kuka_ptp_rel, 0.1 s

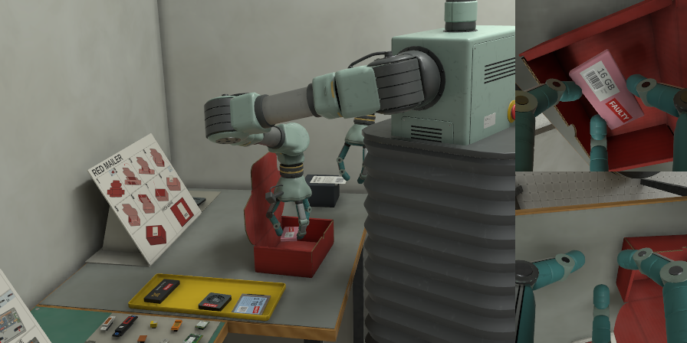R joints 35 38 -34 114 115 -134 13, 431 -201 950, -1 24 -97, 6 97 24, 38, tips 0 -27 146, 23 13 147, -23 14 146. L joints 78 24 -110 105 96 -82 -37, 425 83 879, -1 0 -100, 83 56 -1, 46, tips 0 36 147, 22 -17 145, -23 -17 145. Torso joints 479. Base. Camera -666 1329 1520, 67 -69 -28, -73 -69 -5

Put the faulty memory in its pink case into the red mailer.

R: GRIP(38.1)
L: PTP_REL {A1 -2.05, A2 -0.65, A3 -0.08, A4 -2.27, A5 -1.78, A6 1.09, A7 -1.22}
L: GRIP(30.8)
